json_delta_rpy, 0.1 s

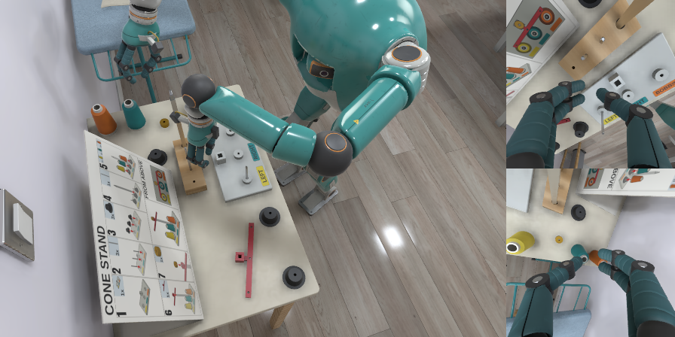R 593 -180 251, 37 4 -93, 93 5 37, 22, tips 0 -20 145, 12 19 146, -12 19 147. L 555 44 118, 6 3 -100, -90 -43 -6, 16, tips 0 17 145, 12 -16 147, -12 -16 146. Base. Camera 784 523 964, -31 -38 -87, -79 61 2

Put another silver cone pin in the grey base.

{"left": {"position": {"x": 10.5, "y": -12.5, "z": -0.9}, "rotation": {"roll": 0.3, "pitch": 0.3, "yaw": 0.5}, "grip": 0.12}}
